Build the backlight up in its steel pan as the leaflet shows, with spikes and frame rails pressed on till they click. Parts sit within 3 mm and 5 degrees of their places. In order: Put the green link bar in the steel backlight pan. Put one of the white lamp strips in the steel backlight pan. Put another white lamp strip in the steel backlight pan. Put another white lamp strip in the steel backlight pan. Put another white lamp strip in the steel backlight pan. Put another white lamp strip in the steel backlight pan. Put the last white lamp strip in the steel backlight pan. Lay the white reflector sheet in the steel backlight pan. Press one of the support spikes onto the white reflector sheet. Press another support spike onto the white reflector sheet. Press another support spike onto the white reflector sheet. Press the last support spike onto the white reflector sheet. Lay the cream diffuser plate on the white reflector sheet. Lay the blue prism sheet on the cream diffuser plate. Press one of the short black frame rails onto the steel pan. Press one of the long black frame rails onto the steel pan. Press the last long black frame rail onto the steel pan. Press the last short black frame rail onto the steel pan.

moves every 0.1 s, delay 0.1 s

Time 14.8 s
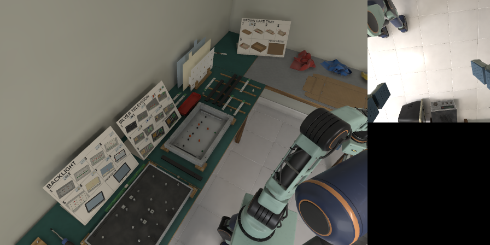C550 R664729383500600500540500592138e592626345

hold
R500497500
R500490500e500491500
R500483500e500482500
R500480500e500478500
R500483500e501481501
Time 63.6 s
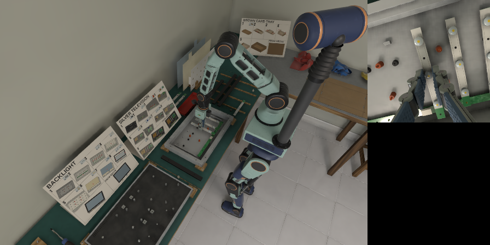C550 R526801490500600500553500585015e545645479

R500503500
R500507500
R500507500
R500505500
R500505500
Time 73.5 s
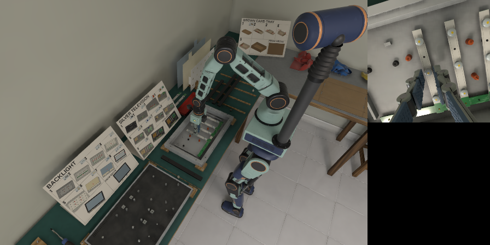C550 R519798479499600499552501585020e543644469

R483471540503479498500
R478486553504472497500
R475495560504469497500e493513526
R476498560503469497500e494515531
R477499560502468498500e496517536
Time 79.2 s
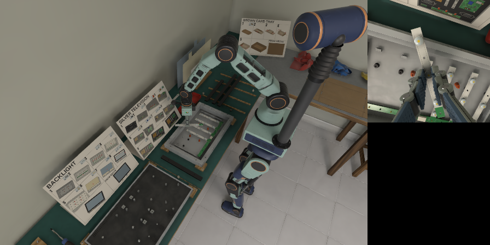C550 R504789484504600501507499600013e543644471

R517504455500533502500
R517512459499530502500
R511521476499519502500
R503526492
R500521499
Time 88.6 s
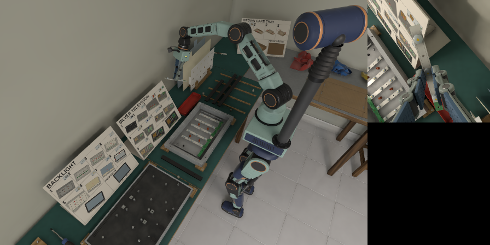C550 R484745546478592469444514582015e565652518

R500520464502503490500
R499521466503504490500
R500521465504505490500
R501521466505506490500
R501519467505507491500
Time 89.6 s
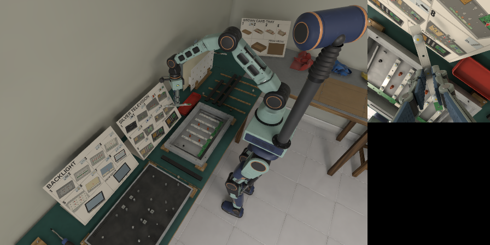C550 R486767507504599484473516595014e550646494

R510518453506517493500
R512519449506520494500
R516520444506523494500
R518519442505525495500
R520518444504526497500
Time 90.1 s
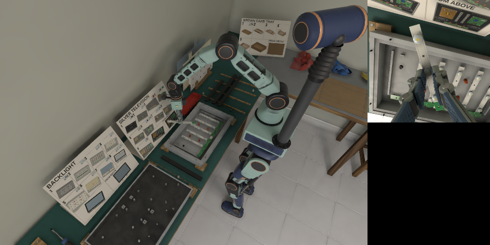C550 R493778480512599492510507599014e544644474

R522521444503526497500
R521528449503524498500
R517534458502521499500
R510534477500512500500
R504530493
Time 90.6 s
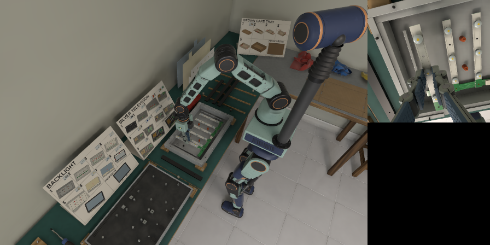C550 R504792453512599493551500586014e541646456

R500520500
R499510500500500500500
R500503500
hold
hold
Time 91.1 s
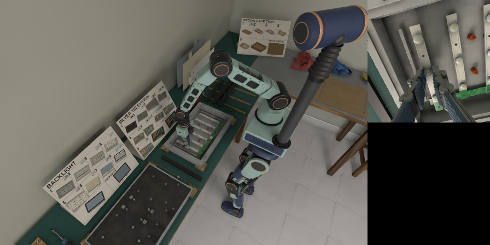C550 R504800453512599492552500585014e536653455

hold
R501504500
R501507501
R500507501500500501500
R500505500
R500505500
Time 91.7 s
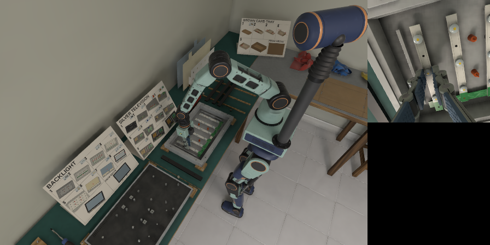C550 R504802453512599492552501585014e535654456

R500505500
hold
R500501500
hold
hold
R500501500500500500510
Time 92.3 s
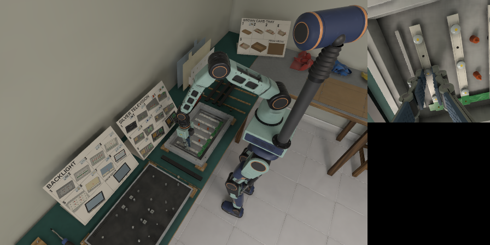C550 R504804453511599492552501585015e534655456

R500501500500500500506
hold
hold
hold
hold
R498485501
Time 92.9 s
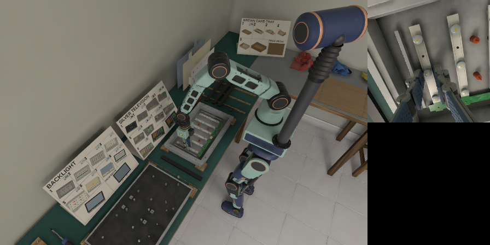C550 R504804453511599492552501585021e534655456

R496470504e513480497
R494457512497496500500e518474508
R492454523494490499500
R490458540492483499500
R490467552490478499500
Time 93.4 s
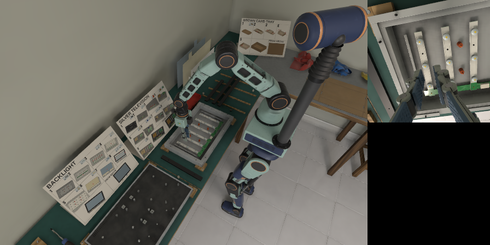C550 R501785460512598488543506590021e542645460

R489472559490475499500
R490475561492474499500
R491476561495474500500
R492477561496474501500
R493477562498475502500
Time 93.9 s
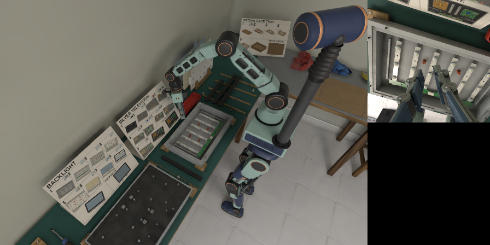C550 R495770492520596482498519598021e545646482

R493478560499476502500
R495482549499480502500
R496487538500486502500
R498493520501493501500
hold
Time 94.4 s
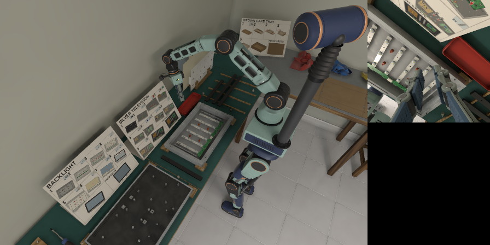C550 R492760518522597487464520591021e547651494

hold
hold
hold
B500498500
B499494500
B498489500
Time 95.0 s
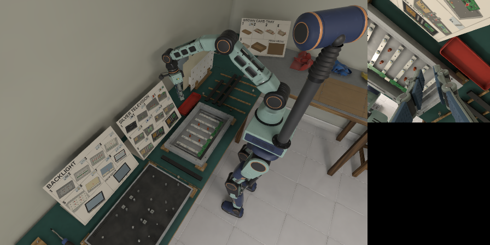C550 R492760519522597488463520591021e547651495

B497484500
B496480500
B496476500
B496473500
B495469500
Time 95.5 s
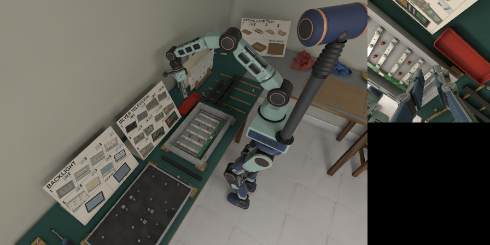C550 R498760525522597488463520591021e553651502

B494467500
B494465500
B494464500
B494463500
B494463500
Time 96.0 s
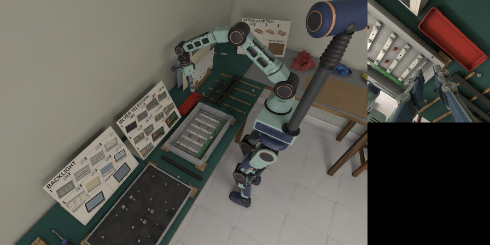C550 R510760539522597488463520591021e565651515

B494463500
B494464500
B494465500
B494468499
B494470500
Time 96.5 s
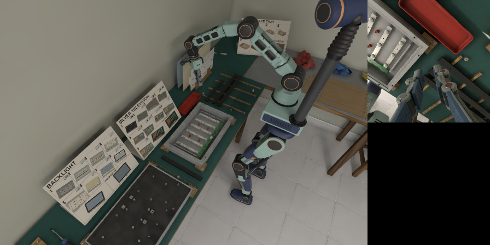C550 R524760555522597488463520591021e579651531

B495473500
R500500500 B496476500
B497480500
B498485500
B498489500
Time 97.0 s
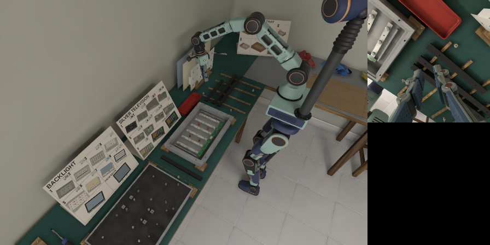C550 R534760565522597488463520591021e589651541

B499494500
hold
hold
hold
hold
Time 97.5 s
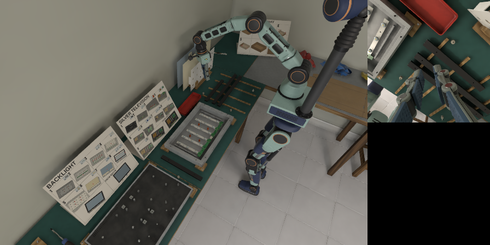C550 R535760567522597488463520591021e590651544

R499495515500494501500
R498489531500488502500
R499483548500482503500
R499479559501478505500
R499478563501478506500
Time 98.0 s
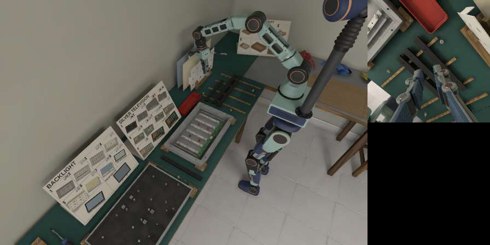C550 R535756580521597492448518583021e592653548

R499479564501479508500
R497484565501481510500
R497490562501483511500
R497500547501488510500
R498507531501493507500
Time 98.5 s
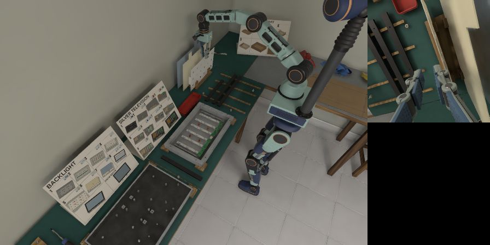C550 R533746614507600498419507558021e597661563

R498507514501497504500
hold
hold
R500500500500500500500
hold
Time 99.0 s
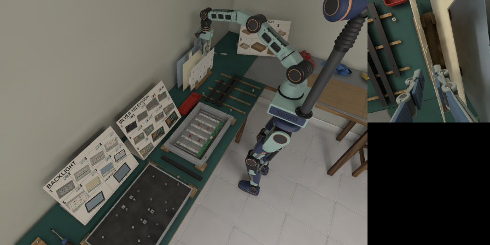C550 R533748622500600499415501553021e599664567

hold
R499511499
R499521500
R500525500
R500520500
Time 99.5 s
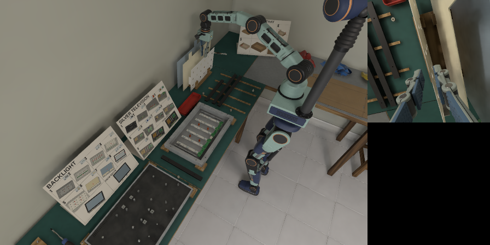C550 R532753622500600499415501553021e598666568

R501514500
R500508500
R500504501
hold
R500500500
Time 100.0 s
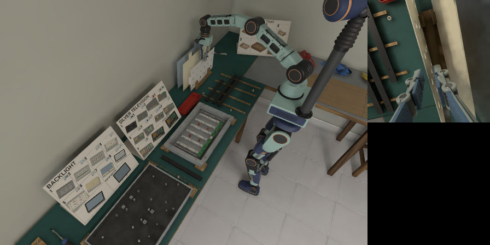C550 R533760623500600499415501553021e598669568

R500500500500500500480
hold
hold
hold
hold
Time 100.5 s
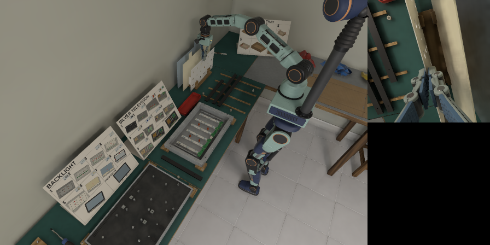C550 R533760623500600499415501553001e598669568

hold
hold
hold
R500486500
R500470499
R500455494500501500500
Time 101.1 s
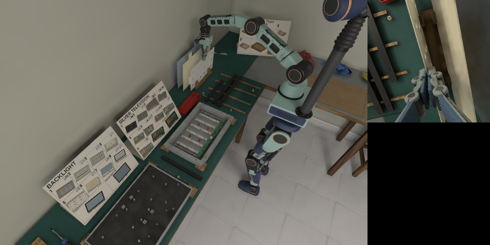C550 R532758623500600499415501553000e598668568

R500450486499502500500
R499457467498504499500
R498471448497506497500
R496483438498507496500
R497489438500506496500
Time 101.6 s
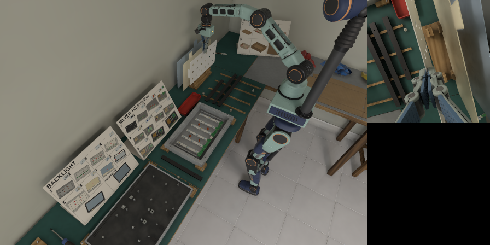C550 R532736609501600497419503558000e601652560

R498493438502505495500
R498494437503504495500
R497496437505503495500
R498497437507503496500
R498498437510502497500
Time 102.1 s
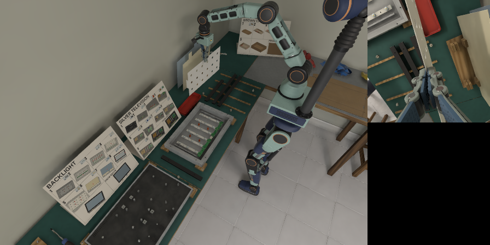C550 R531732575509600502424505565000e602637540

R499500437512501498500
R500502438514501499500
R501503438515500500500
R502505438516499502500
R504508439517499505500
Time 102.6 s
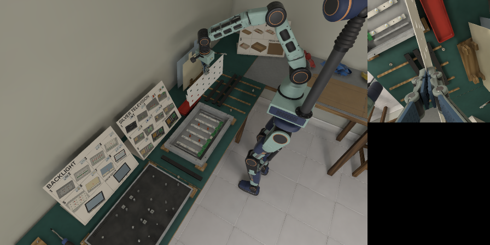C550 R531732541512596526426491566000e603629517

R506510441518498507500
R507512443518497509500
R508515444518496512500
R510517447517495513500
R512522448515494515500
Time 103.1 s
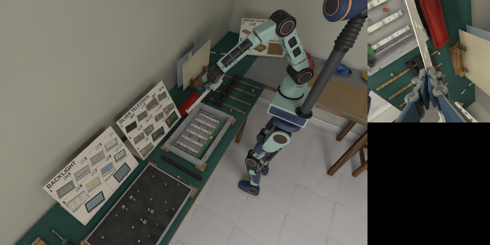C550 R535738509496582557427459554000e604629494

R513527451514493517500
R515530454513491519500
R517533456511489520500
R519536460508488521500
R520538463506487521500
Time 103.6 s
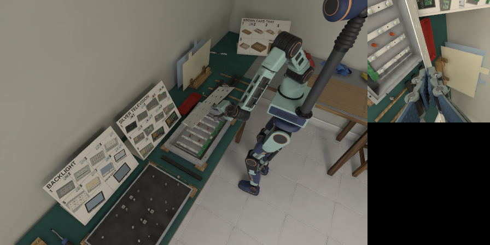C550 R543753483462558572440425529000e606639465

R521540467503485522500
R522544470501484522500
R523547475499485521500
R522549479498486519500
R514541487498490513500
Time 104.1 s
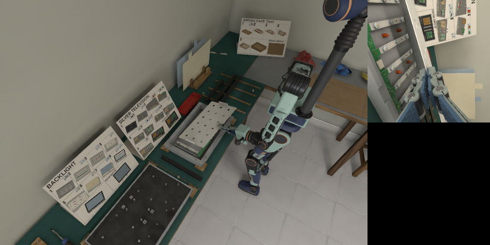C550 R555777466426530559471405512000e616668433

R506532495498495506500
R500519500
R500509501
R500503500
hold
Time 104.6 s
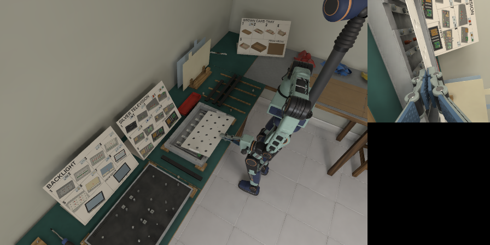C550 R559791463417522551481402512000e621688425

hold
hold
R500504501501500501500
R500509501
R500511501
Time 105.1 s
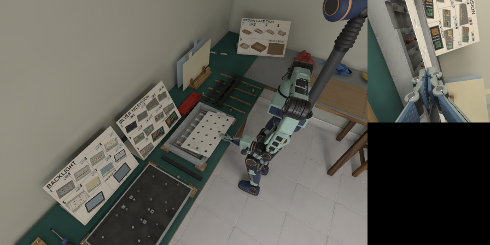C550 R559793463417521552482402511000e621689425

R501510501
R501509500
R500507500
R500505500
R500503500
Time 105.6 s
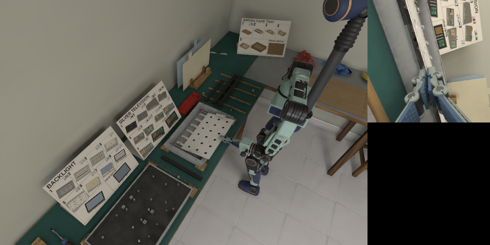C550 R559798463417521552482402511000e621695424

hold
hold
R500500500500500500510
R500500500500500500508
hold
hold
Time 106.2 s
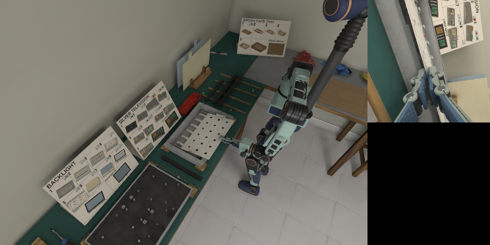C550 R559798463417521552482402511010e621695424

R501500499
R507498495
R514497491
R517496490
R516496490
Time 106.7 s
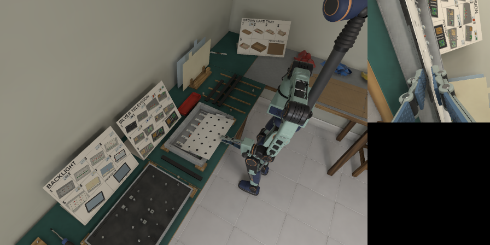C550 R562797461417521552482402511014e623694424

R509497494
hold
hold
R502491501499502499500
R504480503498506497500
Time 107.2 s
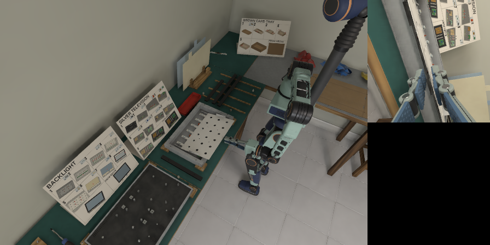C550 R566796458417521552482402511014e625693423

R510475509494515491500
R515475517491524487503
R513479522488528485503
R509483526487528485500
R505486529485528486500
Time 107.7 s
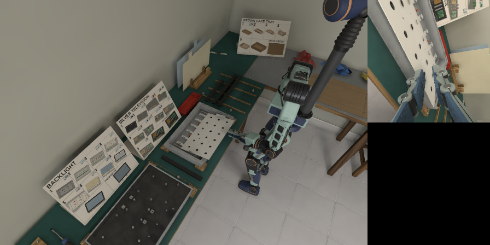C550 R572784464442542570472409531017e614669434

R501488531484529487500
R498489533482528487500
R496491534481527489500
R494493535479527491500
R491496535478526492500
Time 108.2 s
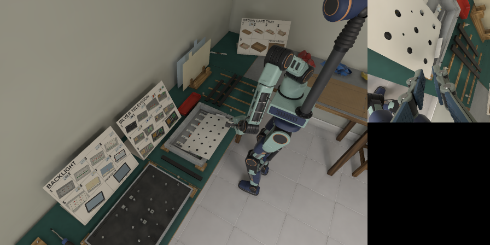C550 R572777481492573568478432570017e598647465

R489500536477526495500
R488504535477525498500
R487507534478525500500
R485510535478525502500
R484516535478526504500
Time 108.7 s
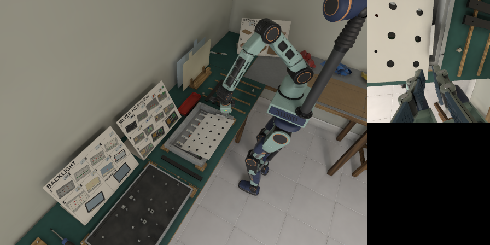C550 R566778499523593528514469594017e592638502

R484521533480525506500
R489522524486519506500
R494519514492512504500
R498511505497506502500
hold
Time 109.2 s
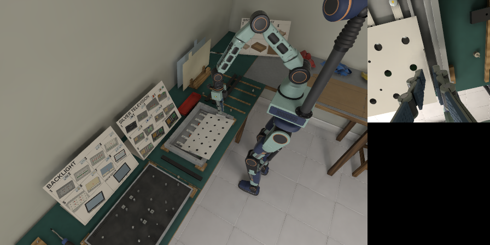C550 R558788514519598490551499586017e590644531

R501501500
hold
R500502500
R502508498500500501500
R503515497
